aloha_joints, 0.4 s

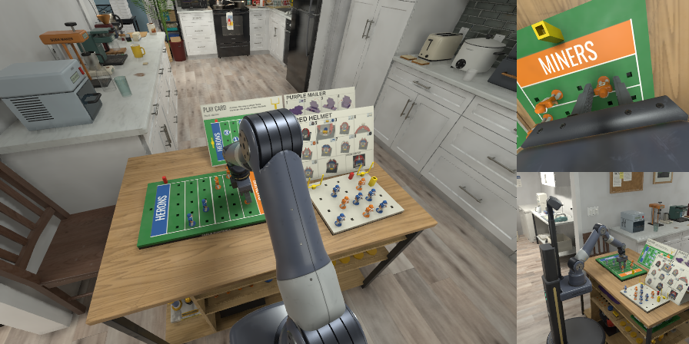R joints -8 50 76 -10 57 104, 569 36 66, -1 -15 -99, -100 1 1, 39. Torso joints 476. Base. Head -14 44. Camera 21 133 726, 70 -18 -69, -25 -97 0
[-0.135, 0.874, 1.319, -0.179, 0.989, 1.814, 0.35, 0.476, 0.000, 0.000, 0.000, -0.252, 0.761]

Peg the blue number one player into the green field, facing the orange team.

[-0.129, 0.822, 1.313, -0.173, 1.045, 1.796, 0.35, 0.476, 0.000, 0.000, 0.000, -0.252, 0.761]
